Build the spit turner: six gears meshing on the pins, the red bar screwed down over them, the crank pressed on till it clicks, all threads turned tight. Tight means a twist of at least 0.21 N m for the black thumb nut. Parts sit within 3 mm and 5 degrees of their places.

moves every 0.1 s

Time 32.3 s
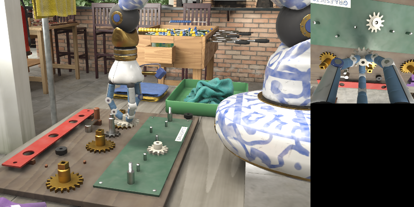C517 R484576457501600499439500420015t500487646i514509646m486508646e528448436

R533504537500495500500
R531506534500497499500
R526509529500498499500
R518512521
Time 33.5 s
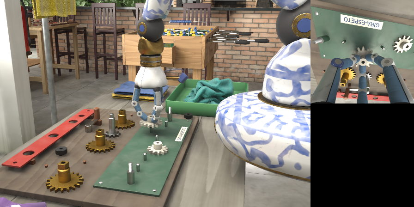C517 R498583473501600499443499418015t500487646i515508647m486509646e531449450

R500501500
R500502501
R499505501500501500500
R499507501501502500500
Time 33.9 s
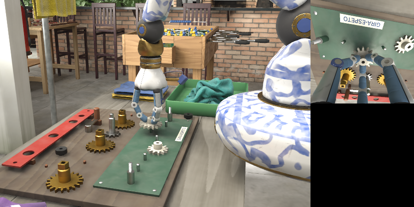C517 R497585473501600499442499418015t500487646i515508647m486509646e530450451

R500508501
R501509500500501499500i482490490m514491492
R500509500
R500509500
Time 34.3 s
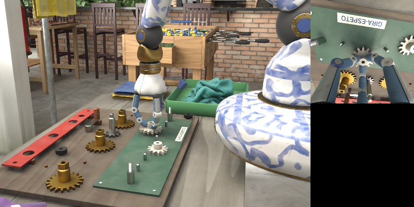C517 R497588473502600499441500419015t500487646i515508647m486509646e527453452

R500507500
R500504500
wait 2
Rt500509496i486493493m511493495
Rt500503499i495497498m504498499
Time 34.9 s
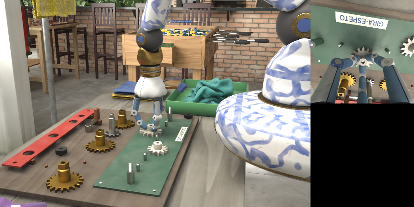C517 R498590473502600499441500419017t500486647i515508647m485509647e526454453

Rt500499500i501500500m499500500
R500501500t500499500i501501500m499501500
Rt500498499i501501499m499501499
Ri502501500m498501500
Rt500493500i505503500m495503500
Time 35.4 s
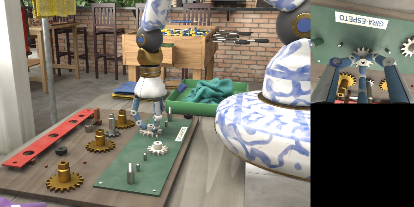C517 R498590473502600499441500419021t500483646i517509646m484510646e526454453

Rt500488500i510506500m490505500
Rt500490500i511507500m489505500
Ri509506500m490505500
R500499500i502501500
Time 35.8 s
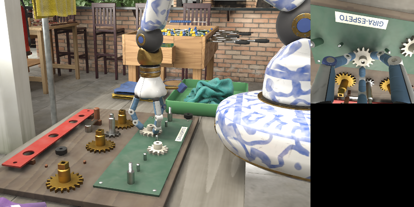C517 R498590473502600499441500419044t500472646i528516646m473516646e526454453

R500493500i498499500m495502501
R499486501m500500501
R495477504i497499500m504498500e510489490
R488472509500501500500m505497500e510489490
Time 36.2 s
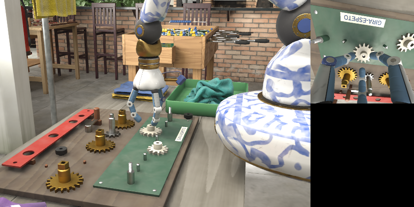C517 R496583474501600499441500419043t500472646i525515646m473516647e529451450

R477476518500504500500m504498500e502497496
R468484526500506500500e492507503
R465493529500507500500
R466498527501507501500
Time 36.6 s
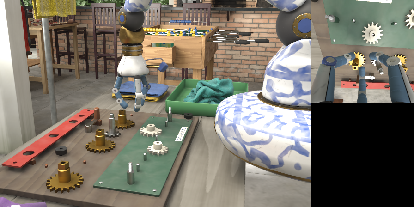C517 R483577485502600499434500425040t500472646i524514646m475514647e526453451

R472501523501505501500
R479502517501503501500
R487504511
R494505505500501500500
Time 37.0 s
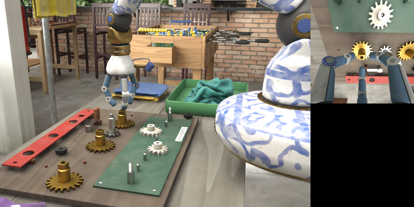C517 R475578491501600500431500428040t500472646i524514646m475514647e521459454

R498503502
hold
hold
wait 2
R500503500
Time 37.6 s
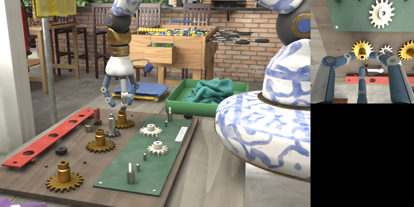C517 R474579491501600499431500428040t500472646i524514646m475514647e521460455

R500507500
R500513500500500501500
R500517500
R500517500
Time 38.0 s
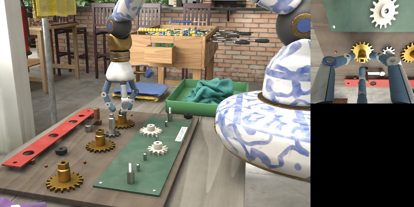C517 R474584491500600499431500428040t500472646i524514646m475514647e519463456

R500515500
R500511500
R500507500
hold
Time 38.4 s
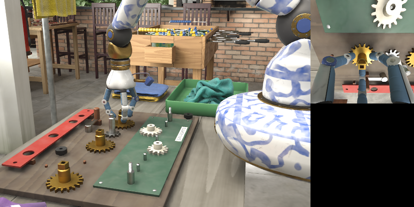C517 R474589491500600499431500428040t500472646i524514646m475514647e517466458

hold
hold
Rt500504500i496497500m505497500
hold
Rt500504500
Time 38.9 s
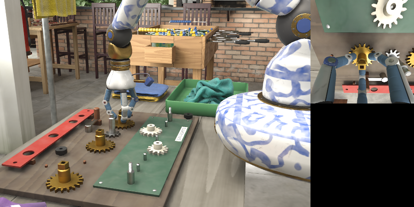C517 R474589491500600499431500428033t500476646i521512646m479512647e517466458

Rt500504500i496498500m505497500
Rt500504500i496498500m505497500
Rt500504500i496498500m505497500
Rt500504500i496497500m505497500
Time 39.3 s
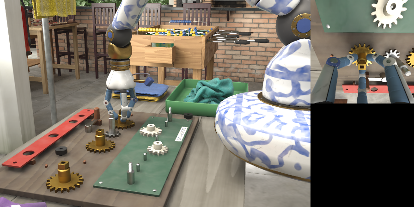C517 R474589491500600499431500428024t500480647i517510647m483510647e517466458

Rt500499500i496497500m500500499
Rt500503499i495497498m506497497
Rt500511495i487492492m515491491
Rt500515493i484491490m519489489
hold
R501496500t500513494m517490490
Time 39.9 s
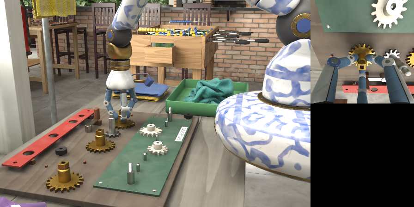C517 R474589491500600499431500428020t500481646i515509646m485509646e517466458

R501489500
R506480499t500514494i484490491m518489490
R515474496500499500500t500516493i481489489m520487488
R529474494500498500500t500517492i479488487m522486486
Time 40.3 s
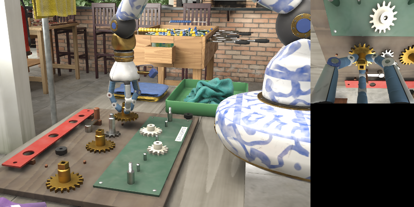C517 R479581490500600500431500427020t500481646i515509646m485509646e521460456

R543481491500496500500t500518491i478487486m523485485e526471493
R551490489499495500500e527475495
R551497489499494500500t500518490
R546500491500495499500
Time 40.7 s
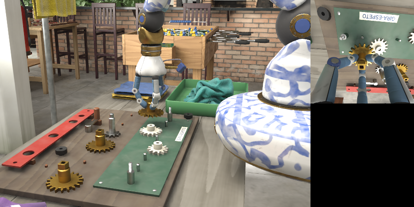C517 R499578487499600499437499422020t500481646i515509646m485509646e533449454

R537502492500497499500
R525505494
R513506498
R505505500
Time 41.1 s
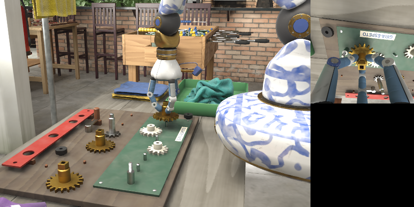C517 R508580485500600499438499421020t500481646i515509646m485509646e537447456

hold
hold
hold
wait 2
R500500499500499500500
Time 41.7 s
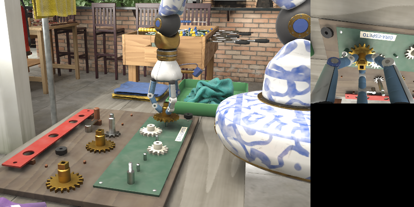C517 R509581485500600499438499421020t500481646i515509646m485509646e537447456

R500501499
R500504499501499500500
R500506499501499500500
R500507500
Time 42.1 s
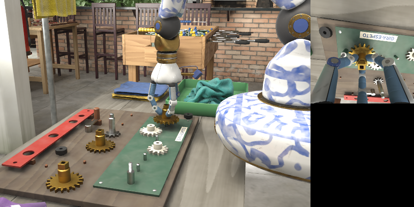C517 R509583484500600500439500420020t500481646i515509646m485509646e535448457

R500507500
R501508500
R501507500
R500505500
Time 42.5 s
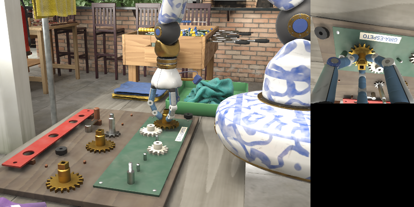C517 R509587485500600500440500420020t500481646i515509646m485509646e534450459

R500503500m522484486
hold
hold
hold
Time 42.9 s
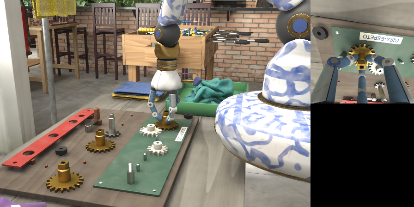C517 R509588485500600500440500420020t500481646i515509646m485508647e533451459

R500500500t500514493i484489490m517488489
Rt500505498i494496497m506496497
Rt500499500i500501500m500501500
Rt500499500i501501500m499501500
Rt500499500i501501500m499501500
Rt500498500i502501500m498501500
Rt500494500i506503500m494503500
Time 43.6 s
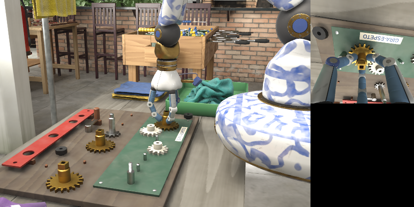C517 R509588485500600500440500420025t500478646i517510646m482510647e533451459

Rt500492500i507504500m493504500
Rt500495500
Rt500499500
R500499500
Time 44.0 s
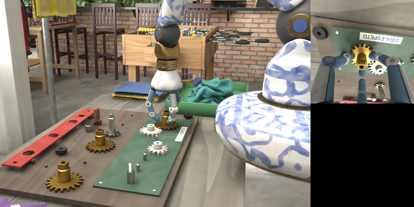C517 R509588485500600500440500420040t500471646i523514646m476513647e533451459

R500494500
R500487499
R499480498
R496476497
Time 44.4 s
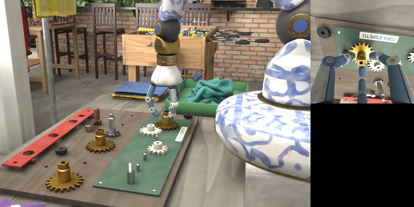C517 R508583484500600500440500420040t500472646i524514646m476514647e536448457

R487478491
R476484482500501500500
R466491475500502500500
R460495471499503500500
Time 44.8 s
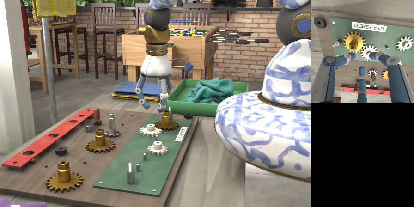C517 R499576477500600501438500421040t500472646i524514646m476514647e536445449

R459499469499504500500
R458501468499504500500e479510478
R458501468500504500500
R459501469500504500500
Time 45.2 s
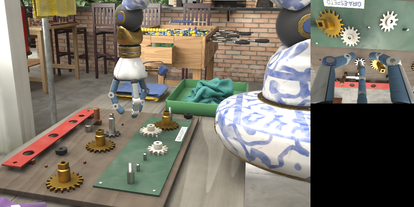C517 R482576463501600500434500425040t500472646i524514646m476514647e527450439

R463502472499503500500
R467502475499502501500
R473503480
R479504484500501501500
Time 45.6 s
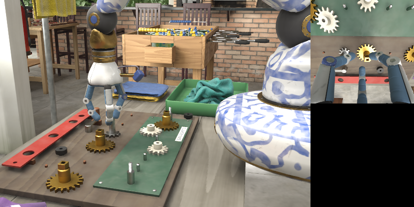C517 R468577452501600499431500427040t500472646i524514646m476514647e521455433

R488506491
R495506496
hold
R499501500
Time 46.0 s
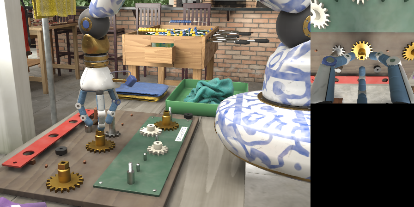C517 R465579449501600499431500428040t500472646i524514646m475514647e518458432

hold
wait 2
R500503501
R500507501
R500513501
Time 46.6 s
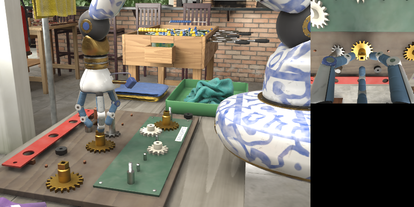C517 R464580450501600499431500428040t500472646i524514646m475514647e517458432

R500517501
R500518501
R500515500
R500510500
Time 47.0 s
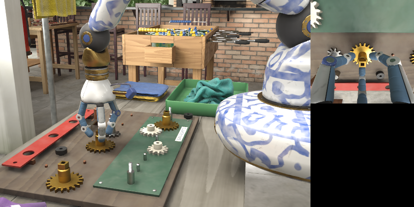C517 R464587450501600499431500428040t500472646i524514646m475514647e514463434

R500506500
R500503500
hold
hold
Rt500502500i498499500m503498499
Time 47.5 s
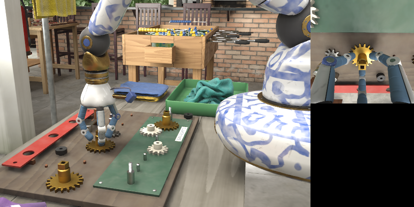C517 R464589450501600499431500428040t500472646i524514646m476514647e513464434

Rt500504500i496498500m505497499
Rt500504500
Rt500504500i496497500m504498500
Rt500504500i496497500m504498500
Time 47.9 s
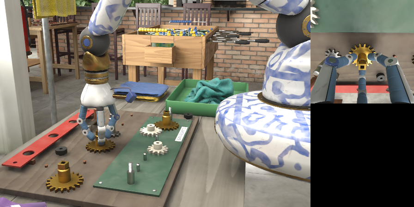C517 R464589450501600499431500428029t500477646i520512646m481511646e513464434

Rt500504500i496497500
Rt500504500i496498500m504498500
Rt500504500i496498500m504498500
Rt500502499i496498498m503498498
Rt500509496i487492493m512493494
Rt500516491i479488486m520488487
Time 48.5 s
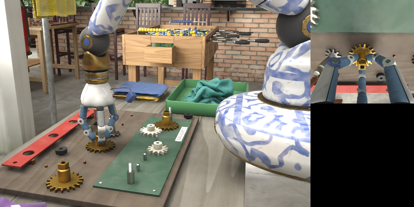C517 R464589450501600499431500428022t500481646i516509646m483509646e513464434

Rt500518491i477487485m523487486
R501498500
R501492500m522488486
R503485501t500517491
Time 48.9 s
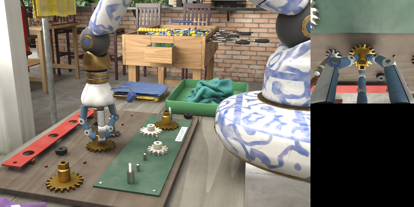C517 R465588450501600499431500428020t500482646i516509646m484508646e514463434

R514480502i478487486
R528478504499499499500
R543482507499498499500
R552488509500497500500
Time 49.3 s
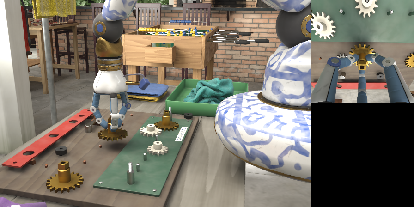C517 R475581452501600498432499427020t500482646i516509646m484508646e522454435

R553493509500496500500e526478506
R551496508500496499500
R543499507
R534500506500499499500
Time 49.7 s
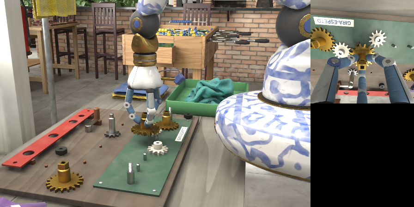C517 R496579456500600499435499424020t500482646i516509646m484508646e532446439

R521502504
R510503502
R504502500
hold
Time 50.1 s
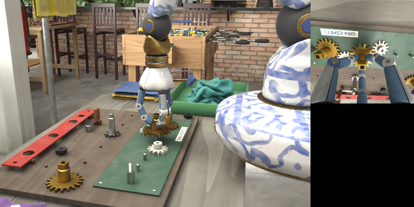C517 R502580457501600499436500423020t500482646i516509646m484508646e534445440

R500499500
hold
hold
hold
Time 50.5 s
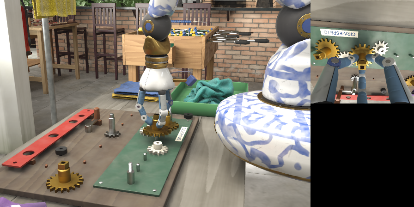C517 R502581457501600499436500423020t500482646i516509646m484508646e534445440

R500500500
R500501500500499500500
R500504500501499501500
R500506499501499501500
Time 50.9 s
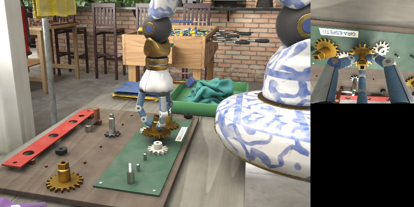C517 R502582457500600499436500423020t500482646i516509646m484508646e533446441

R500507499
R500508500
R500508501
R500508500
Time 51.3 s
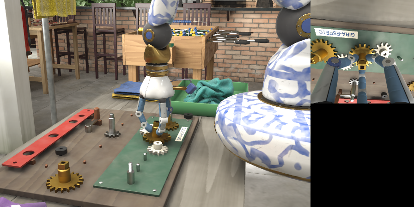C517 R502586457500600500437500423020t500482646i516509646m484508646e530448442

R500505500
R500503500
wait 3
R500500500t500509496i488493494m512494494
Rt500499500i499500500m501500500
Ri501500500m499500500
